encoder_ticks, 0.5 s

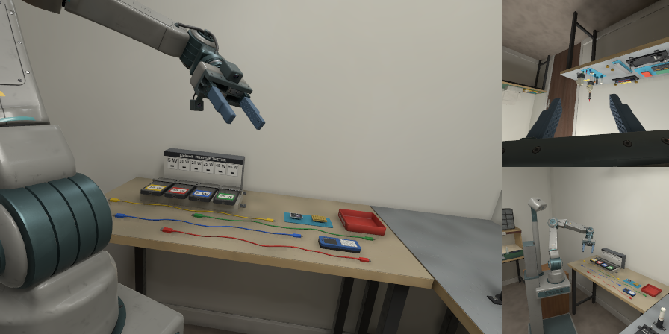R joints -90 34 -109 120 -24 77 -91, 318 -130 367, -37 -74 -56, 93 -35 -15, 65. Torso joints 479. Base. Camera -110 -335 401, 89 38 -25, 41 -91 9
1024,2434,805,3412,1770,2926,1012,65,479,0,0,2048

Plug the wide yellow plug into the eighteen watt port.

956,2387,899,3371,1971,2952,1062,45,479,0,0,2048
